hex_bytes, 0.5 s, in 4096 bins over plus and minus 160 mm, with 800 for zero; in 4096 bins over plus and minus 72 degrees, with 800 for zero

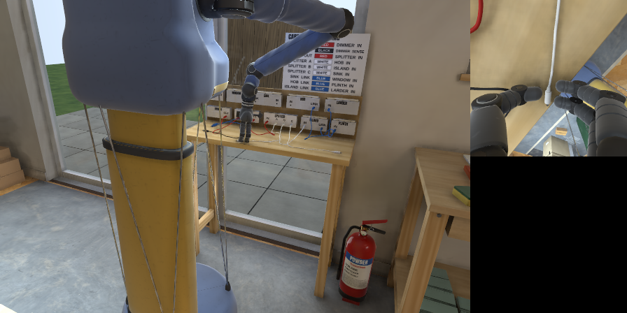R 46 518 1534, -11 99 -2, 8 -1 -100, 20, tips 0 -22 158, 15 21 160, -15 20 160. Camera 1377, 1 37 93, 100 -1 0

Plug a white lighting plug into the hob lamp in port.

7D380384D800800800DD5800800800800800800800800800
